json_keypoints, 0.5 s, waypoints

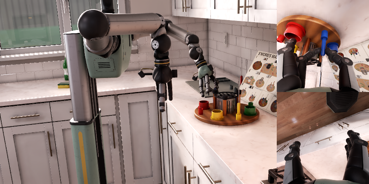R 338 -358 193, 0 0 -100, 0 100 0, 126, tips 0 -75 145, 23 74 147, 0 74 147, -23 74 147. L 568 157 98, 40 -39 -83, 66 75 -4, 7, tips 0 14 144, 23 -78 145, 0 -11 146, -23 -84 143. Base. Camera 455 -1612 573, -16 95 -26, 99 15 -7
{"right": {"points": [338.5, -357.9, 312.6, 338.2, -431.0, 192.6, 338.3, -284.9, 192.5], "thumb": [0.0, -75.3, 145.1], "index": [23.0, 73.7, 146.7], "middle": [0.0, 73.7, 146.7], "ring": [-23.0, 73.7, 146.7]}, "left": {"points": [520.1, 203.7, 197.5, 577.0, 167.0, 97.5, 559.2, 146.6, 98.5], "thumb": [0.0, 14.0, 143.9], "index": [23.0, -78.0, 145.4], "middle": [0.0, -10.8, 145.5], "ring": [-23.0, -83.9, 143.1]}, "base": [0.0, 0.0, 0.000]}

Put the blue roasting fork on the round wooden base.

{"right": {"points": [338.4, -357.8, 312.6, 337.9, -431.0, 192.7, 338.1, -284.9, 192.6], "index": [23.0, 73.6, 146.8], "middle": [0.0, 73.6, 146.8], "ring": [-23.0, 73.6, 146.8]}, "left": {"points": [520.2, 204.3, 195.5, 574.8, 164.9, 95.7, 561.6, 149.9, 96.4], "thumb": [0.0, 6.5, 140.9], "index": [23.0, -77.9, 145.4], "middle": [0.0, 0.7, 140.5], "ring": [-23.0, -87.3, 141.0]}}
